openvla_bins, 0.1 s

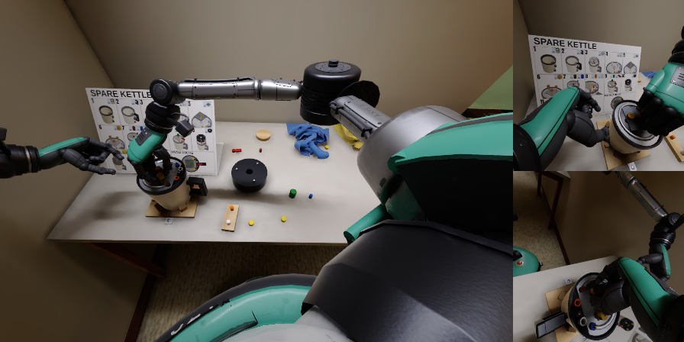R -268 10 494, -3 63 78, -77 48 -42, 11, tips 14 29 124, 18 65 125, 7 45 70, -10 42 61, -21 40 56. L -395 -21 498, 69 43 58, 5 78 -62, 22, tips 15 -21 124, 15 -72 125, 6 -43 74, -10 -40 66, -21 -39 60. Base. Head -32 48. Camera 567, 3 -63 -77

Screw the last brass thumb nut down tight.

128 128 128 128 128 128 9 126 129 128 130 126 128 128 128 128 128 128 128 128 128 128 128 128 128 128 128 128 58 128 128 128 128 128 128 128 128 128 128 128 128 128 128 128 128 128 128 128 128
